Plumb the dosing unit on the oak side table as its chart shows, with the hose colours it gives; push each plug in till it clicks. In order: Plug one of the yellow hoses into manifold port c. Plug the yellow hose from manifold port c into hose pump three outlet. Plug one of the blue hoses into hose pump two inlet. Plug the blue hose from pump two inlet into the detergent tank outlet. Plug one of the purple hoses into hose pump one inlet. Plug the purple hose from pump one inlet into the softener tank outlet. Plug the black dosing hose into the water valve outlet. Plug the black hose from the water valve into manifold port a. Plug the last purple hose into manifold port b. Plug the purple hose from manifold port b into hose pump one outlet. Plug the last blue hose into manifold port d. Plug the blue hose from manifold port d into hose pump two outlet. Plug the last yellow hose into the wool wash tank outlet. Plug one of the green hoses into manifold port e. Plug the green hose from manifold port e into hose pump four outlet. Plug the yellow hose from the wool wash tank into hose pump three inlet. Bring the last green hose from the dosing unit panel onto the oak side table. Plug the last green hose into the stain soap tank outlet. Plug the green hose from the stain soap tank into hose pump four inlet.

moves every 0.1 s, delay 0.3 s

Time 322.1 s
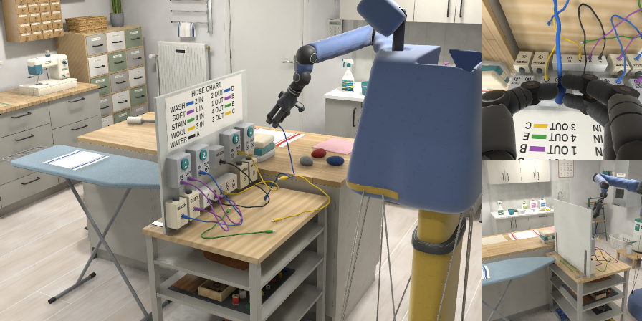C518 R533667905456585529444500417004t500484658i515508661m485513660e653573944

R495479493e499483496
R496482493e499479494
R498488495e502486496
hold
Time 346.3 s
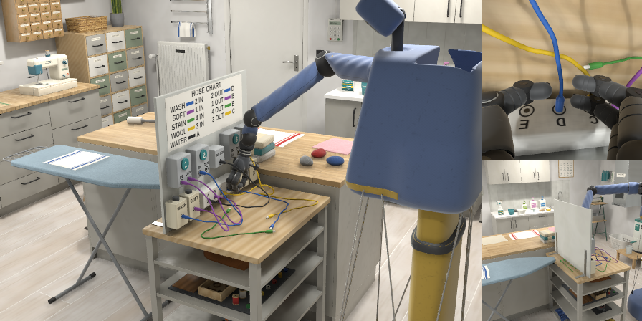C518 R488754924476597498452486414026t500475658i515524660m485524660e597606934

R526457494509482495500e517477506
R524453492507478495500e518482506
R522451490505476496500
R521452488502476498500
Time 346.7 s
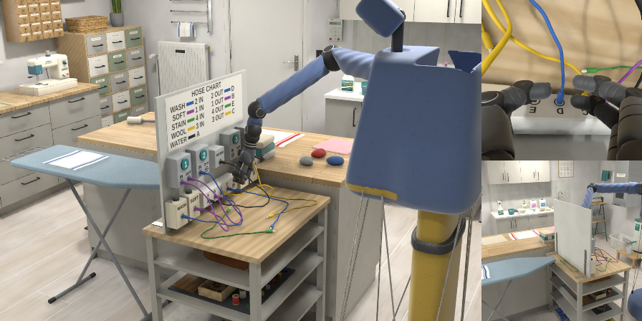C518 R497741922478598502461493408026t500475658i515524660m485524660e605601937

R520454483500475498500
R522457476500472498500
R523468466500471498500e514479501
R523483458500472498500e505486499
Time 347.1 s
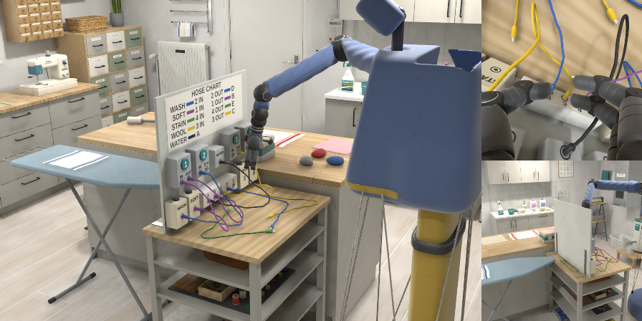C518 R507719917481598501499501400026t500475658i515524660m485524660e618588941

R521496452500473498500e499494499
R520505451500474498500e493498498
R518512451500475499500
R517518452500474499500
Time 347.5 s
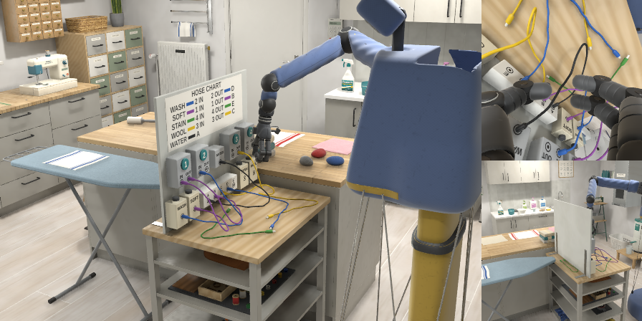C518 R517711901484599494540501408026t500475658i515524660m485524660e622581941

R515525456499474499500
R511533462499474499500e476515495
R508540468500475499500
R504543471500476499500
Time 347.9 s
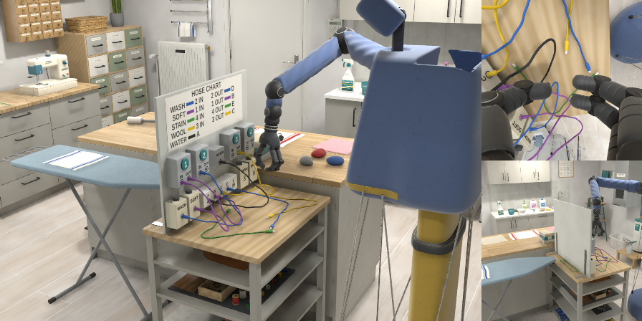C518 R524719881488599490571501430026t500475658i515524660m485524660e615583939

R503545474500477500500
R503544476500478501500e470524489
R504537480501480501500e477525491
R503528484501485500500e488531496
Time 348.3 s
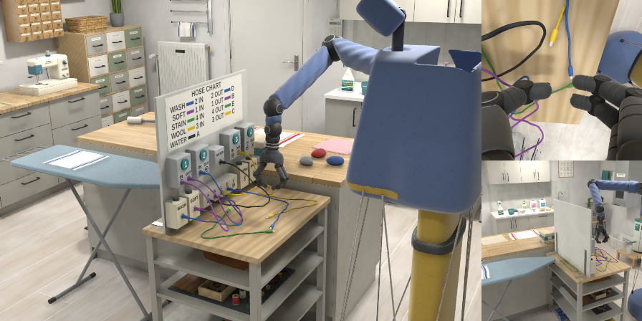C518 R526738869494599487592500460026t500475658i515524660m485524660e601593935

R502517489500491500500e498528499
R501506496
hold
hold
